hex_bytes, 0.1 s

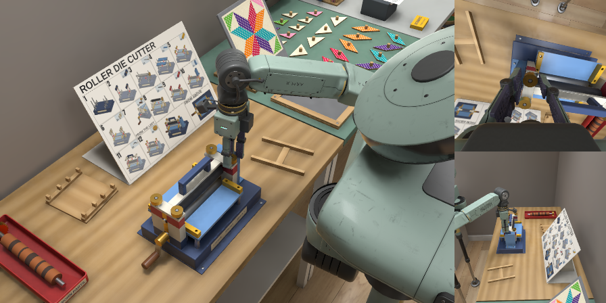R 15 845 886, 0 100 0, -42 0 -91, 33. Base. Camera 1022, 0 68 73, 100 -1 0

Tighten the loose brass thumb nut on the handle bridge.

8008008007FC80152CBA1800800800
